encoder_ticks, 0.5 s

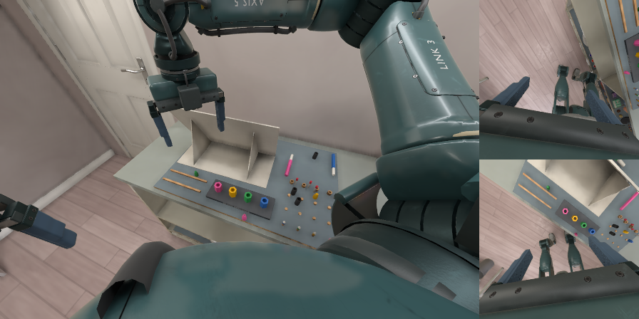R joints 121 28 -101 102 -63 89 -109, 409 -81 338, 0 0 -100, 0 -100 0, 110. L joints -18 130 40 137 -53 73 -118, 282 211 311, 0 0 -100, 0 -100 0, 110. Torso joints 406. Base. Head -27 46. Camera 101 -36 555, 62 -31 -72, -45 -89 0
3423,2371,900,3212,1333,3058,808,110,1840,3524,2502,3606,1450,2881,700,110,406,0,0,2048,1743,2573

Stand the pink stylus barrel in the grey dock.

3400,2463,899,3204,1333,3052,782,67,1840,3524,2502,3606,1450,2881,700,110,406,0,0,2048,1742,2573
